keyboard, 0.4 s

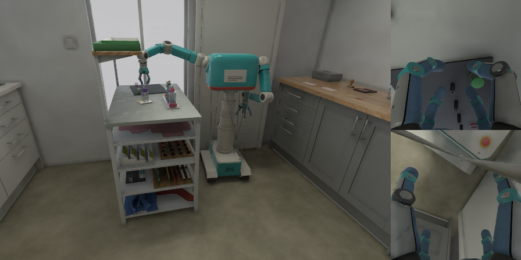R 521 776 2093, 0 100 -1, 8 1 100, 126, tips 0 -73 123, 72 0 123, 0 72 123, -72 0 123. L -413 395 1783, 0 100 1, -52 1 -86, 48, tips 0 31 123, 31 0 123, 0 -31 123, -31 0 123. Base. Camera 1356, 1 42 91, 100 -2 0

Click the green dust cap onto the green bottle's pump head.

L> a57 f36 w39 k1
